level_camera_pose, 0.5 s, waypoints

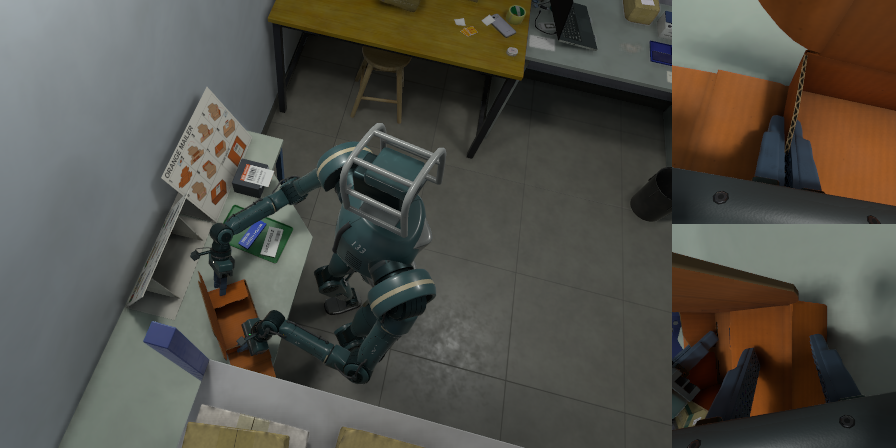R -318 1601 516, -8 75 -66, -50 55 67, 46. L -236 1653 323, -57 79 -23, -37 0 93, 3. Base. Camera 1671, 5 90 44, 100 -5 0
R421900379492575434450555567046 L441913331443579477463500593003 B500500500

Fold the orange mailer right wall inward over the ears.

R421910378449580468458510590046 L442917331442579478464500593000
